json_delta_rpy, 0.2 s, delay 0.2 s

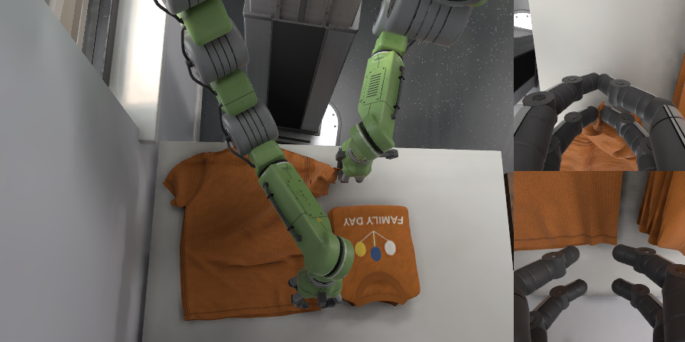R 557 134 99, 30 5 -95, -18 98 -1, 29, tips 18 -25 146, 18 20 145, -18 20 145, -18 -20 145. L 229 182 56, 0 0 -100, 98 18 0, 0, tips 18 4 147, 18 -6 148, -18 -8 148, -18 9 148. Base. Camera 562 1 1203, -24 -4 -97, -17 99 0

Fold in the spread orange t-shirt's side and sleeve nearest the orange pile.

{"right": {"position": {"x": 2.7, "y": 2.7, "z": -2.8}, "rotation": {"roll": -0.2, "pitch": -0.3, "yaw": -0.6}, "grip": 0.28}}
